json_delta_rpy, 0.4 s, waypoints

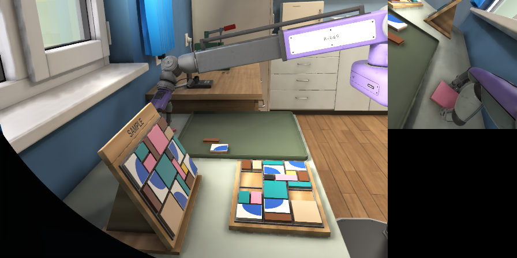R 816 16 797, 0 0 -100, 40 92 0, 47, tips 15 16 122, 24 78 123, 7 77 123, -8 30 73, -17 31 64. Base. Camera 591 1180 1205, 9 -94 -33, -100 -8 -4

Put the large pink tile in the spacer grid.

{"arm": {"position": {"x": -0.6, "y": 0.4, "z": 20.5}, "grip": 0.34, "thumb": {"thumb_x": 0.0, "thumb_y": 11.2, "thumb_z": -2.3}, "index": {"index_x": -0.3, "index_y": -5.2, "index_z": -1.0}, "middle": {"middle_x": -0.2, "middle_y": -6.9, "middle_z": -1.3}, "ring": {"ring_x": 0.1, "ring_y": -1.3, "ring_z": -5.1}, "little": {"little_x": 0.6, "little_y": -0.8, "little_z": -5.3}}, "base": {"forward": 0.2, "left": -0.1, "turn_left": 0.0}}
